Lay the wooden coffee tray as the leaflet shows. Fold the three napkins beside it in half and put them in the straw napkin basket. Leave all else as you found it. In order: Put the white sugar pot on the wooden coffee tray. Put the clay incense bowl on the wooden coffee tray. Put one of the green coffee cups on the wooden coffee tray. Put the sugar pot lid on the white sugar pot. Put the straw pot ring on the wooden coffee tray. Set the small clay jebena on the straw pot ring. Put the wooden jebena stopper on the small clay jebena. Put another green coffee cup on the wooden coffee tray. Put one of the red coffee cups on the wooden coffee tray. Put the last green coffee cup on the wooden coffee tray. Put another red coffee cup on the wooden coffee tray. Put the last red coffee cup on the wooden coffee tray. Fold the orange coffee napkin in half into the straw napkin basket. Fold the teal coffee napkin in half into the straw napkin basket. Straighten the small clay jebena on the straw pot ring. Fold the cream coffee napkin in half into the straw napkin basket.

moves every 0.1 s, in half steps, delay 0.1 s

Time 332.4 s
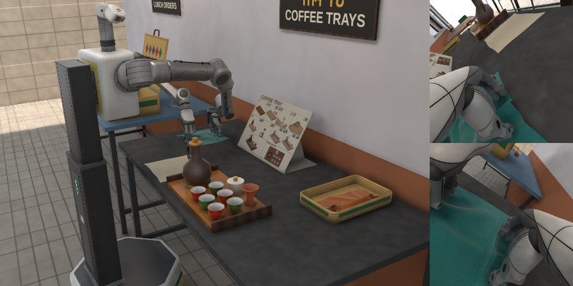C521 R492702820501600498467502594073t511507634i526595635m506595635r489544571e498597729 L452702809499600502466498594056t513485634i525413635m507413635r489456571e381606861

hold
R499500496 L499500496
hold
L499502498
R499498498
L499500498
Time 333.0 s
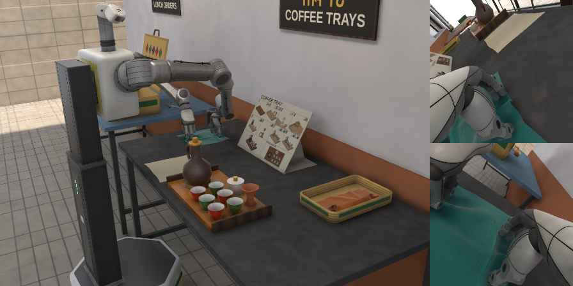C521 R492703820501600498467502594073t511507634i526595635m506595635r489544571e498597729 L452703809499600502466498594056t513485634i525413635m507413635r489456571e381606861

L499502498
R499500496
L499502498
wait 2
Rt500502500i500496500m501496500 Lt501496500i500503500m500503500
